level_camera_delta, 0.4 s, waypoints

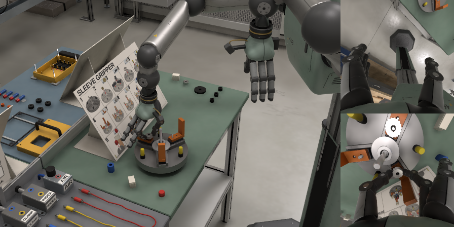R -83 1017 1280, -2 100 -3, -83 -3 -55, 18, tips 0 -18 144, 23 92 138, 0 18 146, -23 93 137. L 233 680 1089, 0 100 0, -14 0 99, 126, tips 0 76 145, 23 -74 147, 0 -74 147, -23 -74 147. Base. Camera 1119, 0 59 81, 100 1 0

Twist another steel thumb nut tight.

R500499501500527500501t500499500i500502499m500501501r500501499 L500500500500500500500 B500500500
